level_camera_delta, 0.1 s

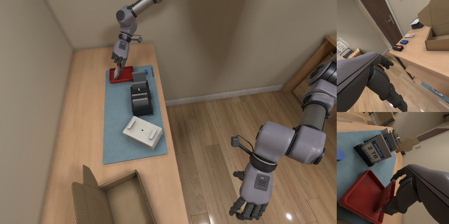R -274 660 708, -48 86 -18, 12 -14 -98, 44, tips 16 6 125, 24 86 126, 5 45 63, -12 43 55, -28 40 50. L 212 586 62, -9 99 -5, 23 7 97, 96, tips 15 12 123, 26 -105 124, 5 -106 125, -16 -106 122, -40 -102 103. Base. Camera 749, 0 85 53, 100 0 0

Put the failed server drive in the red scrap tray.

R512512503500500500485t501514500i498485499m500500501r500500500l500500500 L500500500 B500500500
